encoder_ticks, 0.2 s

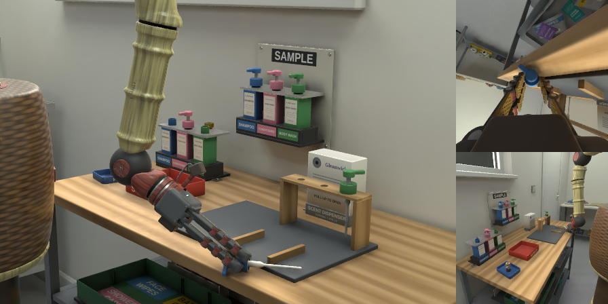R joints 21 44 59 88 25 -67 168, 485 -289 30, 54 -63 -55, 61 75 -26, 33. Torso joints 422. Base. Camera -69 -1326 517, 44 87 -23, 89 -45 1
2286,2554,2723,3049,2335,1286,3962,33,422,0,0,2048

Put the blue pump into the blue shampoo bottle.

2286,2526,2723,3071,2336,1290,3960,26,422,0,0,2048
